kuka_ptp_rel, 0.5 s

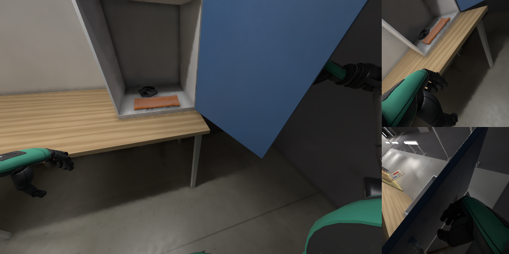R joints 25 58 34 80 123 -86 -54, 470 -474 1136, 50 57 -65, 42 49 76, 16, tips 15 31 125, 21 62 125, 4 62 126, -12 63 121, -28 65 109. L joints 68 92 -63 131 78 -51 18, 433 268 924, -1 -1 -100, -90 43 0, 62, tips 15 -8 124, 21 -85 126, 4 -85 125, -12 -86 122, -28 -88 109. Torso joints 221. Base. Head -17 31. Camera 153 -27 1281, 73 -25 -64, -29 -95 5

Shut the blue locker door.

R: PTP_REL {A1 -8.17, A2 -9.07, A3 6.28, A4 19.71, A5 -4.46, A6 7.45, A7 8.57}
R: GRIP(15.9)
L: PTP_REL {A1 0.01, A2 -0.06, A3 0.01, A4 -0.05, A5 -0.01, A6 -0.04, A7 0.00}
L: GRIP(62.9)
